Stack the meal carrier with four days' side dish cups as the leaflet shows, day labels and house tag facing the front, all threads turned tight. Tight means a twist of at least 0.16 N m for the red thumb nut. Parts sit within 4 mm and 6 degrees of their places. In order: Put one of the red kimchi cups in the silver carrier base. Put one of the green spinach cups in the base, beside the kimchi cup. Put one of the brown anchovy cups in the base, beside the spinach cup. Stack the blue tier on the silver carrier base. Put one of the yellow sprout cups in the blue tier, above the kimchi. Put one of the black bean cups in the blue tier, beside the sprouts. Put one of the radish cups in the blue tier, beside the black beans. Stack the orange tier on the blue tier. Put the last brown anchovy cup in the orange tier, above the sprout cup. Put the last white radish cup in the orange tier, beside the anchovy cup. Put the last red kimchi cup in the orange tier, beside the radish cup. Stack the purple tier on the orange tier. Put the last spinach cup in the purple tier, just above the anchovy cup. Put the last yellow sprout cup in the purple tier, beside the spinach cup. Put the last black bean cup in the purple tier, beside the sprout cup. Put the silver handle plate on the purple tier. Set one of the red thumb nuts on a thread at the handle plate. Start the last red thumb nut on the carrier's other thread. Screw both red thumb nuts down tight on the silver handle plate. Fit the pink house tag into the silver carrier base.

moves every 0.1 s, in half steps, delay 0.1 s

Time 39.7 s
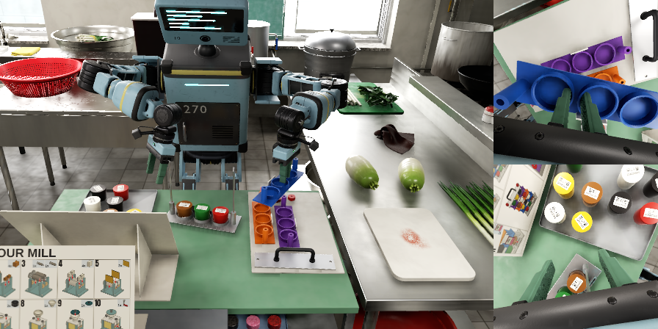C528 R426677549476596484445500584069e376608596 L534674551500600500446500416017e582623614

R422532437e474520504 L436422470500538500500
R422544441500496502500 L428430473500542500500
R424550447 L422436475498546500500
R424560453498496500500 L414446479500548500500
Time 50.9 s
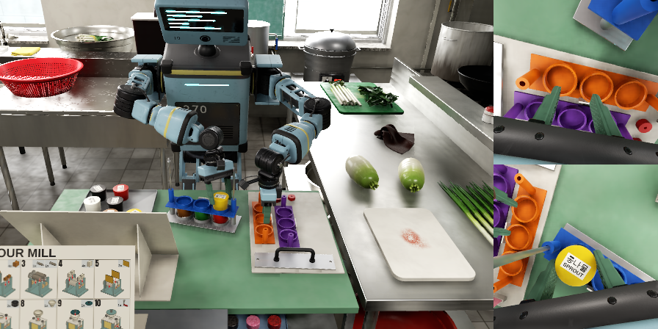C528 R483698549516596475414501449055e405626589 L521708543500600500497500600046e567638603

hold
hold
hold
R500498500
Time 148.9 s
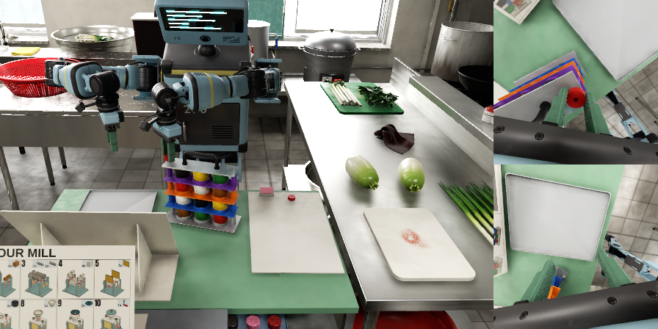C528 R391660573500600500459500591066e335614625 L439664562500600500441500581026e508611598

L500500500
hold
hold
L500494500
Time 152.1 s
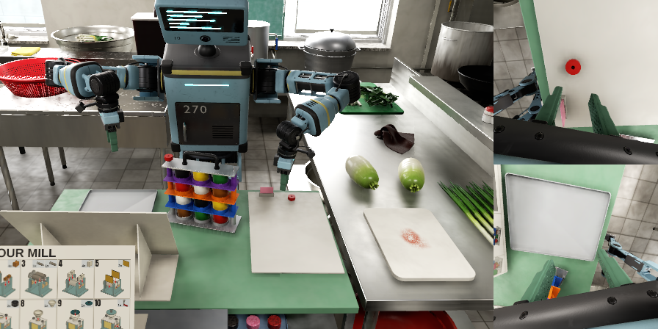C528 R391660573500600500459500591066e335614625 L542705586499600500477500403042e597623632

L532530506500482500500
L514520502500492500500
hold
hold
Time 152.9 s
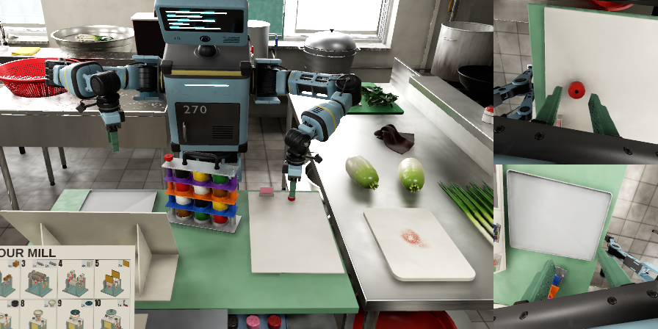C528 R392660573500600500455500589066e335614624 L548712587500600500488500401042e601627637

R546496490500448498500 L500530500
R554496488500438498500e532492466 L500528500
R554496486500436500476e534490466 L500520500500500500460
R554494486500436500500e540488464 L500510500500500500460
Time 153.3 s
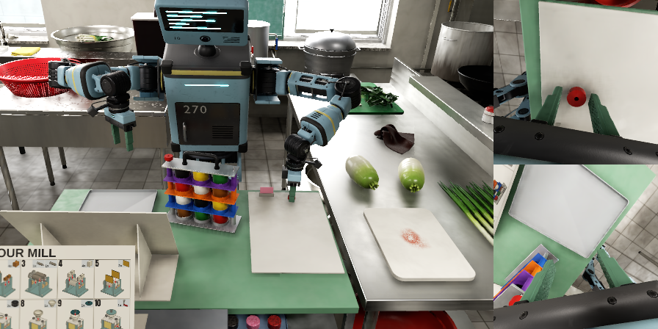C528 R400659571501600500428500569066e341613618 L548717587500600500488500401042e600629635

R554496488500436500500 L500502500500500500460e502510504
R556494488500436500500 L500486498e504504508
R556496488500436500500 L498476498e504494506
R554494486500436498500 L484454488500496500500e496482494
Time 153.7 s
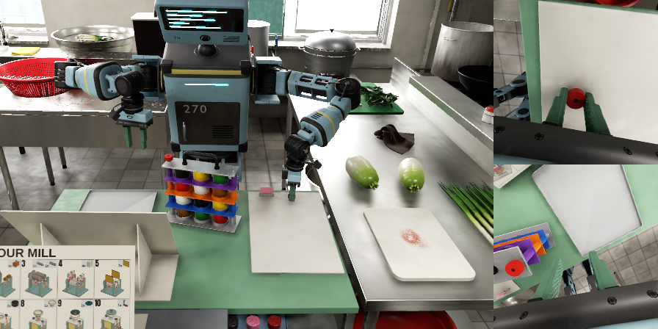C528 R414657568500600500402500521042e349611610 L548716587499600500488500401026e600630635

R554496486500436498500 L472438476500492500500e488474482
R554496486500436500500 L458428462500490500500
R554500486500436500500 L448430456500488500500
R554496488500438498500 L446430452500486500500
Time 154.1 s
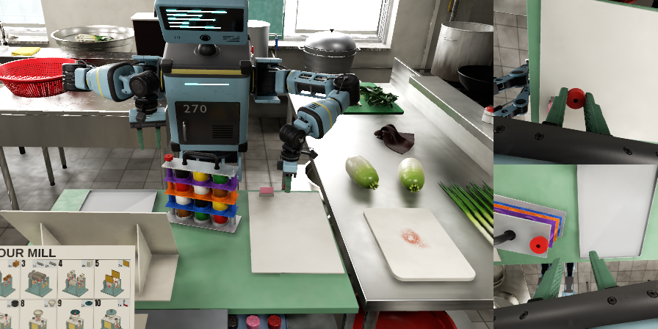C528 R426656565500600500404500473042e359611603 L541703581499600500494500400026e598625632

R554498488500438498500 L444428450500486500500
R546500490498444500500 L444428452500486500500e454462452
R538506492498454500500 L444428452500486500500e450460454
R526512494500468500500 L444430452500488500500e448466456
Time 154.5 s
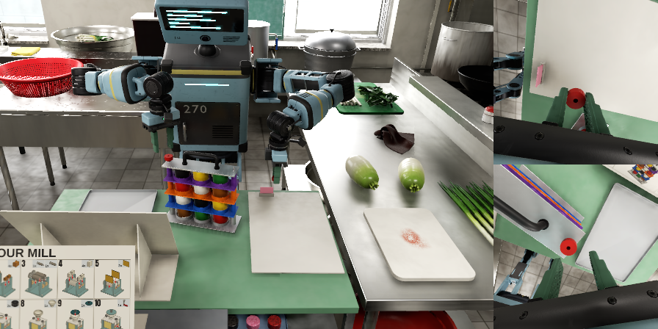C528 R436656562501600500424501435042e368612598 L529687571499600500505500400026e589618621

R516512496500482498500 L444430450500488500500e446466460
R508512498500492498500 L446430450500486498500e442464462
R502502498498498500500 L446428450498486500500
L442434452500486500500
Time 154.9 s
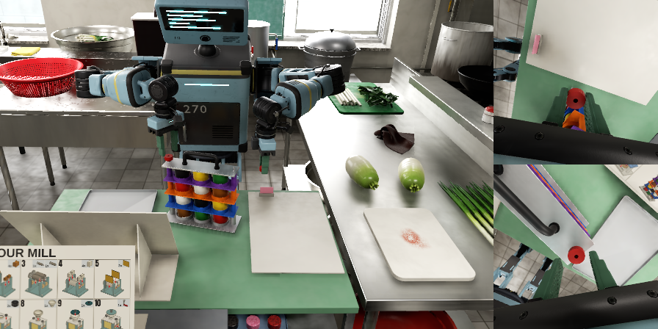C528 R440659561501600500433501426042e372614596 L517672561500600500515500401026e577610613

L438436454500486500500
L434450460500488500500
L434464468498488500500
L450480478498492500500
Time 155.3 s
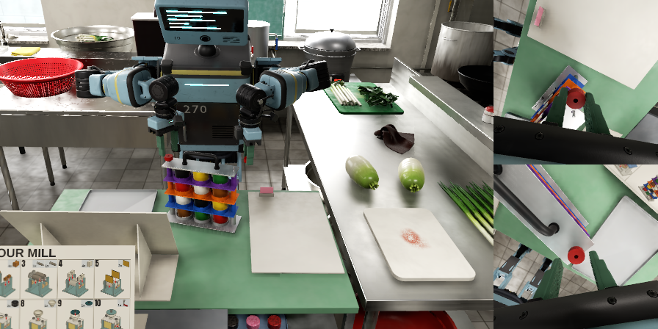C528 R440659561501600500433500426042e372614596 L503659552499600501525501403026e562605605

L470488488498496500500
L486496494500498500500
hold
L500502500
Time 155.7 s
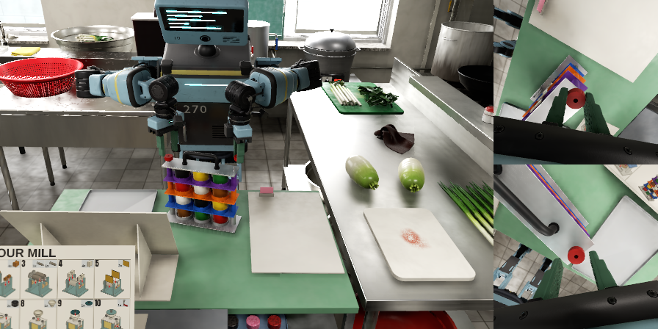C528 R440659561501600500433501426042e372614596 L497657550500600500528500404026e554604602

hold
hold
L496502498e494494500
L492504496
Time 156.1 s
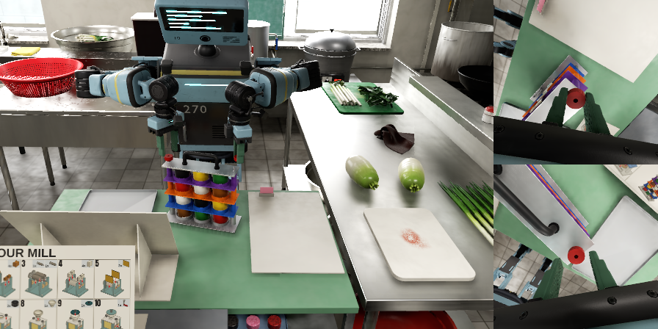C528 R440659561501600500433501426042e372614596 L497657550500600500528500404026e554604602

L486506494498500498500
L484512492
L488514494
L496512498
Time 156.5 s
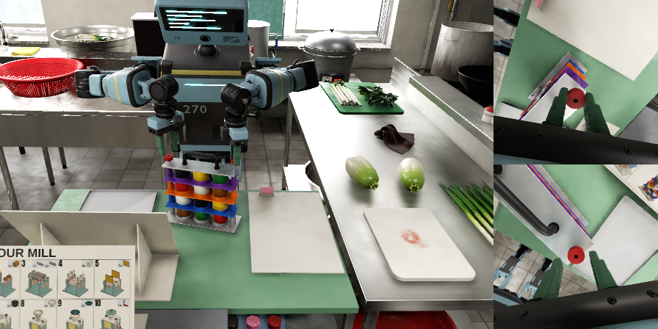C528 R439659561501600500433501426042e372614596 L494659548501600500528500404026e551604601

hold
hold
L500500500
hold
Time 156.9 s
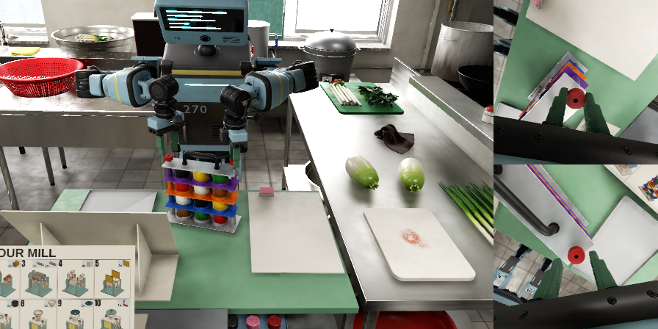C528 R440659561501600500433501426042e372614596 L494660548500600500528499404025e551605601

hold
L498504498
L498510498500500502500
L498512500
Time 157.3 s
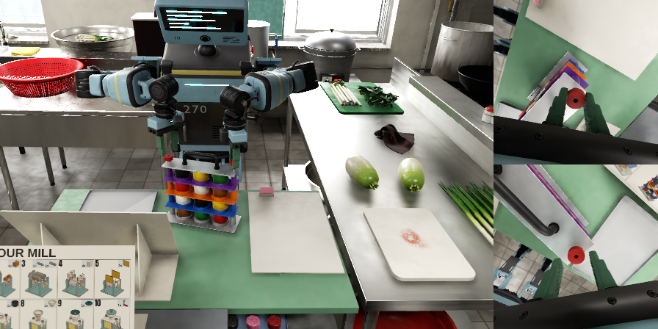C528 R440659561501600500433501426042e372614596 L493661548500600500528499404025e550605601

L500512500
L500512500
L500512500
L500510500
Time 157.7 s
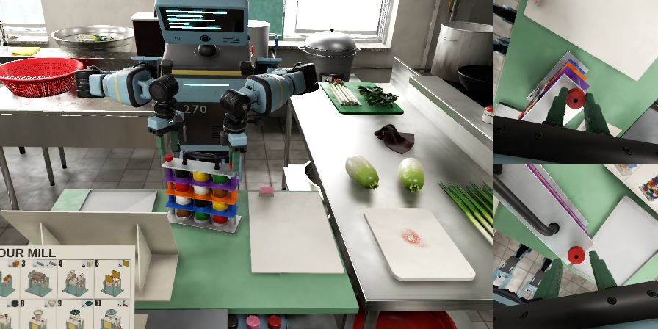C528 R440659561501600500433501426042e372614596 L493663548500600500528500404025e551607600

L500506500
hold
hold
R500504500500494500500
